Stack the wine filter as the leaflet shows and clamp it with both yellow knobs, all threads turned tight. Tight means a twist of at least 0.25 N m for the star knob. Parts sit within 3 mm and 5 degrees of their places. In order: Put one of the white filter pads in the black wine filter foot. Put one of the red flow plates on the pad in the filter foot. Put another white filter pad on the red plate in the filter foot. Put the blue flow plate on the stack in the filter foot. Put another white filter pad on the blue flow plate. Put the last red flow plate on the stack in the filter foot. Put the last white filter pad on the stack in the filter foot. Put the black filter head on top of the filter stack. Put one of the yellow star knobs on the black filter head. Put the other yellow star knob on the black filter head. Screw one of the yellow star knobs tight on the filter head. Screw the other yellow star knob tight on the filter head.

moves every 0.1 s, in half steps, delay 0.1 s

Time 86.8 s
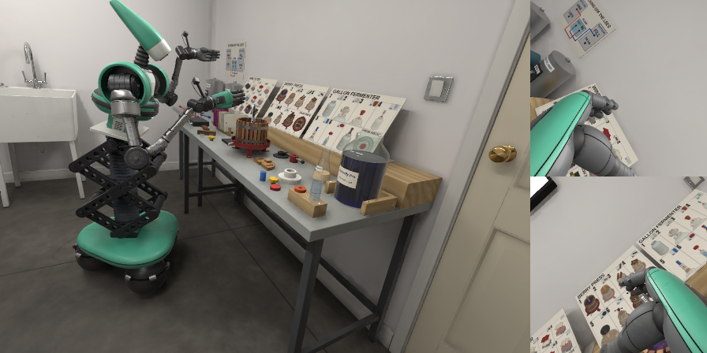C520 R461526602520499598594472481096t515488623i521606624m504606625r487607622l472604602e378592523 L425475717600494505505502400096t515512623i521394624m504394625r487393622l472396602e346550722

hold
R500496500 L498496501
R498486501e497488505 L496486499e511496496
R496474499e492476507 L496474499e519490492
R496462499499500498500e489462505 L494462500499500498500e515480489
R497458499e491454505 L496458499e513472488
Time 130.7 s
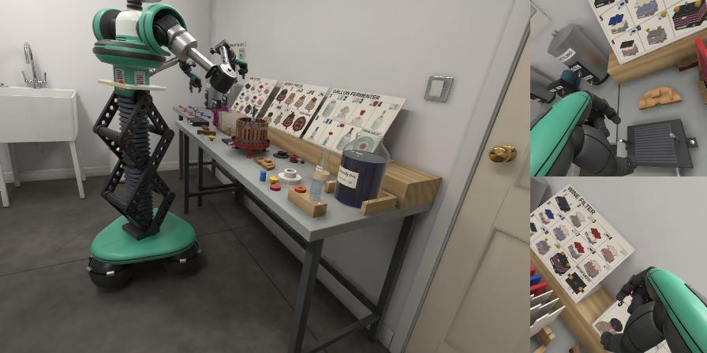C520 R465509676521594526557466575032t515514624i515579625m506544575r490540566l479539560e455507568 L384539750500600499440500420033t515486625i515421626m507456574r490460566l479461559e303520687

hold
hold
L511502503500502500500
L528498496503506501500
L548496487503510503500
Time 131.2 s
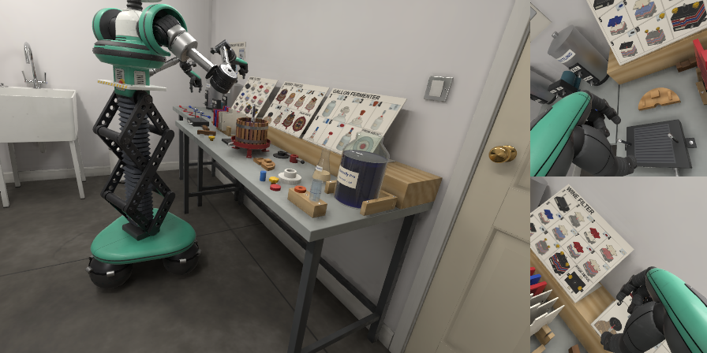C520 R465509676521594527557466575032t515514624i515579625m506544574r490540566l479539560e455508568 L386539750500600500439500421033t515486625i515421626m507456574r490460566l479461559e305520688

L566500484503514503500
L586502486505518503500
L600504484506520505500
L611508480506522505500
L616514475508524504500
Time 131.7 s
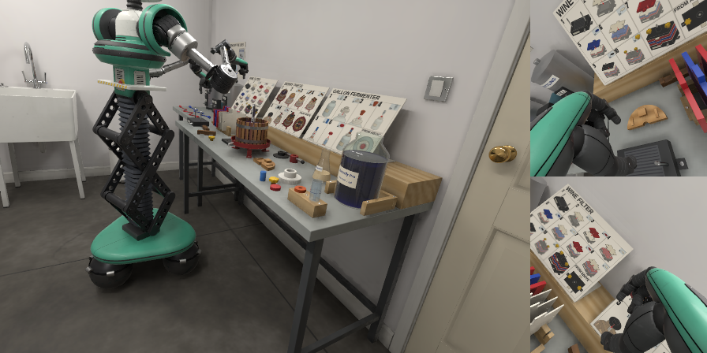C520 R466509676521594527557466575032t515514624i515579625m506544575r490540566l479539560e455508568 L410540745496600504426500433033t515486625i515421626m507456574r490460566l479461559e322515690

L611520472508524506500e573466500
L600528471508522504500e564462503
L581530477507520502500
L561530481505516503500
L541526483503512501500
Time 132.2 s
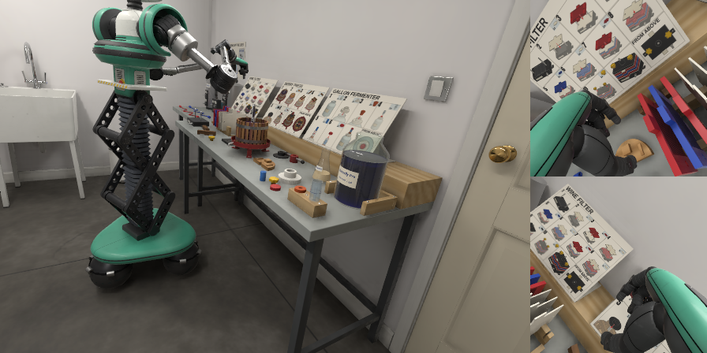C520 R466509676521594527557466575032t515514624i515579625m506544574r490540566l479539560e455507568 L433546740492599511415499448033t515486625i515421626m507456574r490460566l479461559e340507689

L526520488502508499500
L513510494
hold
L500500500
hold
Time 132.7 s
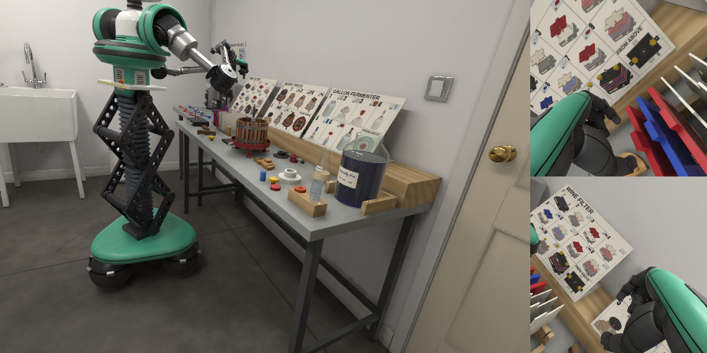C520 R466509676521594527557466575032t515514624i515579625m506544574r490540566l479539560e455507568 L438550738492599513412500452033t515486625i515421626m507456574r490460566l479461559e343506687

Lt500497500i500503500
L499506498t500495500i500505500
L497514499i500506500
L497524499500498500500t500495500i500506500
L497532499t500495500i500506500
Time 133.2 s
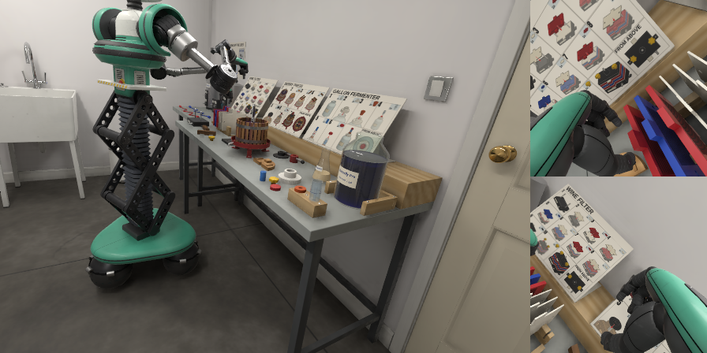C520 R466509676521594527557466575032t515514624i515579625m506544574r490540566l479539560e455507568 L438552737493599513413500451024t515481625i515427626m507456574r490460566l479461559e342507687

L499536498t500495500i500507500
L500532500t500495500i500507500
L500526500t500495499i500502499
L500518500t500497499
L500510500t501486497i502515496m500500499r500500499l500500499
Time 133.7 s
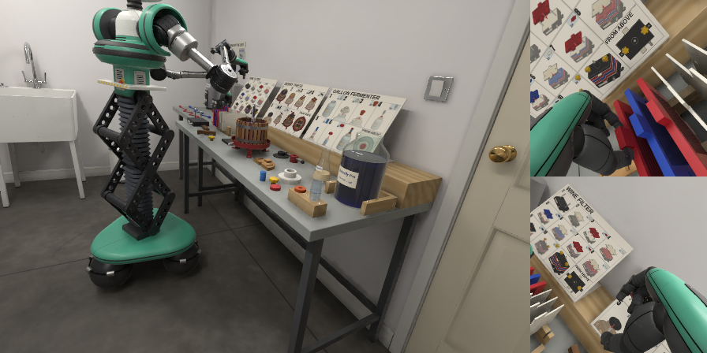C520 R466509676521594527557466575032t515514624i515579625m506544574r490540566l479539560e455507568 L438560737492599513413499451016t515475624i515433625m507456574r490460566l479461559e343509685

L500504500t502473491i504529489m500500497r500500497l500500497
Lt504463485i507538483l501500497
Li507536483m500500497r500500497
Lm500500497r500500497l501499498
Lm500500497l501499498
Lm500500497r500500497l500500498
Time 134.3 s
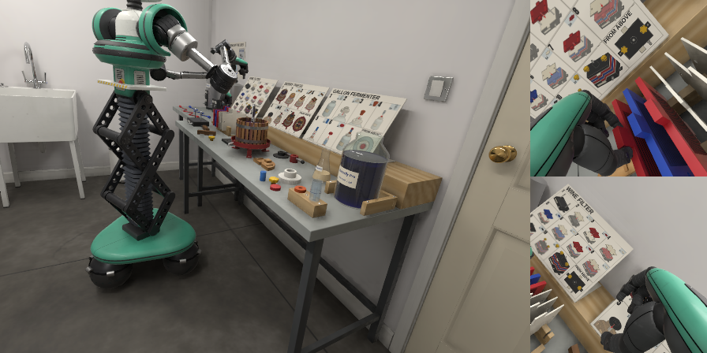C520 R466509676521594527557466575032t515514624i515579625m506544574r490540566l479539560e455507568 L438560737493599513413500451013t515474624i515436625m507456569r490460561l479460555e343509685

Lm500500497l500500498
Lm500500497r500499497l500500498
hold
L498500501m500500497r500499498l500499498
L498490501
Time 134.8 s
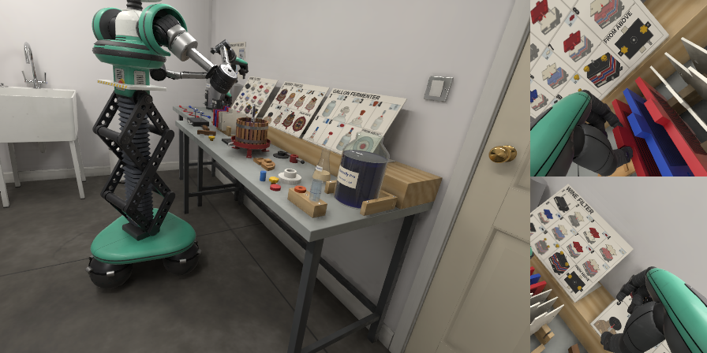C520 R466509676521594527557466575032t515514624i515579625m506544574r490540566l479539560e455507568 L438560737493599513413500451013t515474624i515435625m507456565r490459558l479460552e343509685

L500476500
L500454500t505464484m500499499r499499499l500499499
L499440498
L499434498
L499438498r500498499
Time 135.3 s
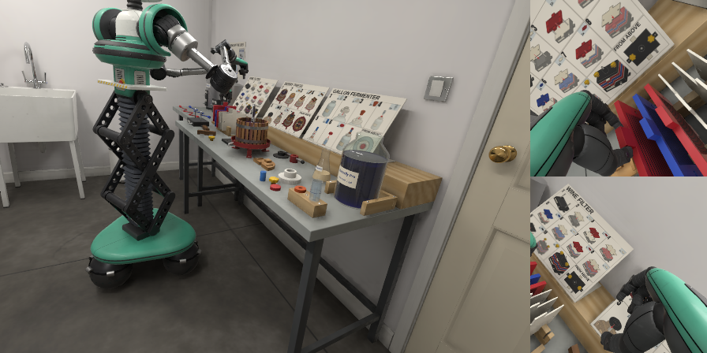C520 R466509676521594527557466575032t515514624i515579625m506544574r490540566l479539560e455507568 L438549737493599513413500451013t516473624i515435625m507455562r490458556l478458551e342507687

L500448500
L500462500
L500480500
hold
hold
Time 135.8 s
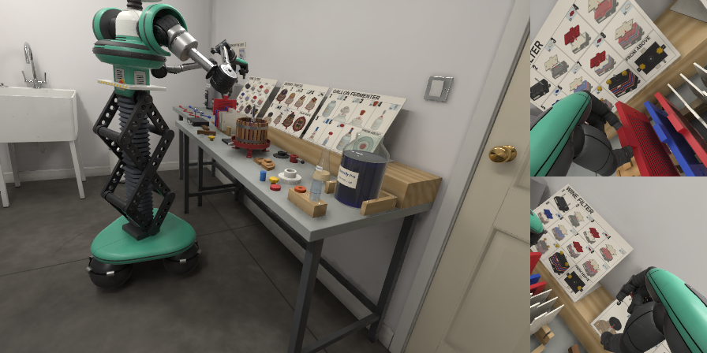C520 R466509676521594527557466575032t515514624i515579625m506544574r490540566l479539560e455507568 L438541737492599513413500451013t516473624i515435625m507455562r490457556l478458550e342505688

L500504500
L500512500499502498500
L501520502499502496500
L499526503499502496500
L501528502
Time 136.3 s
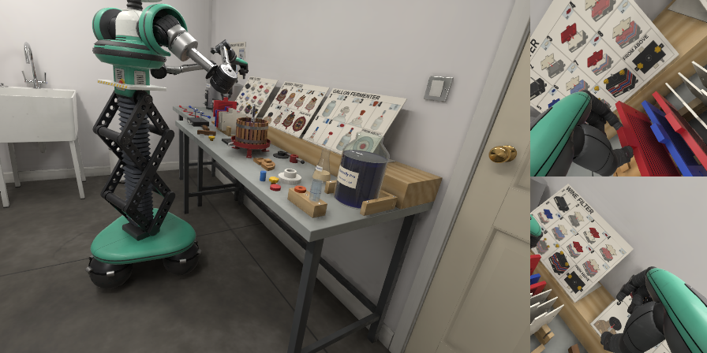C520 R466509676521594527557466575032t515514624i515579625m506544574r490540566l479539560e455507568 L438545737495599512412501452013t516473624i515435625m507455562r490457556l478458550e342506688

L500528500499500498500
L500524500
L498520501
L500514500
L499508498
